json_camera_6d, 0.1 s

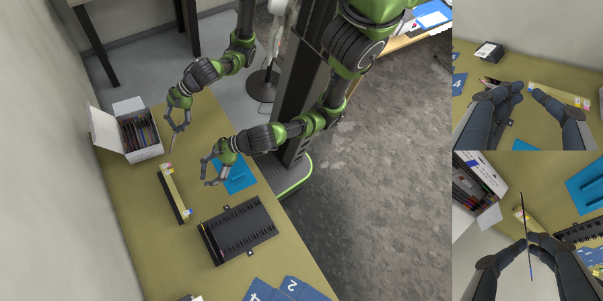R -179 -84 1082, -18 81 56, 98 20 4, 0, tips 0 -8 145, 12 6 146, -12 7 146. L -64 95 988, -55 79 29, -68 -62 39, 12, tips 0 15 145, 12 -14 146, -12 -14 146. Base. Camera 1963, 0 -46 -89
{"right": {"position": [-0.179, -0.084, 1.082], "rotation": [0.082, -0.553, 0.829, 0.979, 0.199, 0.035], "gripper": 0.000, "thumb": [0.000, -0.008, 0.145], "index": [0.012, 0.006, 0.146], "middle": [-0.012, 0.007, 0.146]}, "left": {"position": [-0.064, 0.095, 0.988], "rotation": [-0.486, -0.021, -0.874, -0.682, -0.616, 0.394], "gripper": 0.012, "thumb": [0.000, 0.015, 0.145], "index": [0.012, -0.014, 0.146], "middle": [-0.012, -0.014, 0.146]}, "base": [0.000, 0.000, 0.000]}

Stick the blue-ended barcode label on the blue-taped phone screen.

{"right": {"position": [-0.188, -0.090, 1.080], "rotation": [0.125, -0.558, 0.820, 0.992, 0.084, -0.094], "gripper": 0.000, "thumb": [0.000, 0.007, 0.137], "index": [0.012, -0.006, 0.140], "middle": [-0.012, -0.005, 0.140]}, "left": {"position": [-0.061, 0.111, 0.997], "rotation": [-0.562, -0.213, -0.799, -0.600, -0.560, 0.571], "gripper": 0.012, "thumb": [0.000, 0.015, 0.145], "index": [0.012, -0.014, 0.146], "middle": [-0.012, -0.014, 0.147]}, "base": [0.000, 0.000, 0.000]}
